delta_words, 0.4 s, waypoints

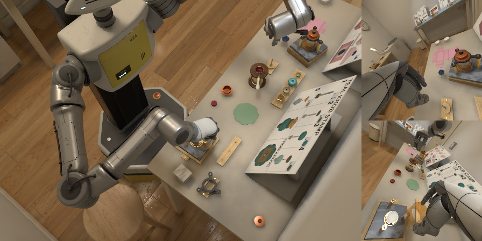R -8 1153 501, 0 100 -1, 87 0 49, 35, tips 13 15 134, 16 83 135, 7 48 68, -11 47 60. L 280 1140 907, 0 100 0, -3 0 -100, 18, tips 16 -33 135, 25 -68 135, 7 -68 135, -11 -43 72. Base. Camera 1301, -7 89 44, 100 8 0

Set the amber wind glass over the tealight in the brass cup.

R left 23 down 6 away 32 ccw 17 close 15t500508499i500491499m500500500r500500500 L right 0 close 1t500501500m500500500r500500500
